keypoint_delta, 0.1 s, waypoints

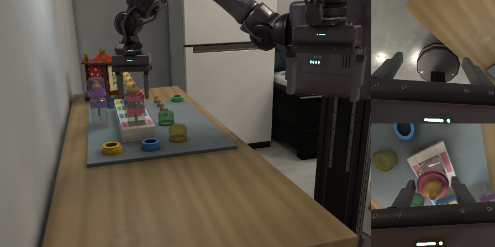R -163 236 1061, 0 100 -1, -100 0 9, 66. L 254 154 669, 0 100 0, -77 0 63, 110. Base. Camera 384, -1 30 95, 100 3 0

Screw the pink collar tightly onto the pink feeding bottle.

R500501500500499524502499479 L500500500500501499500501499 B500500500
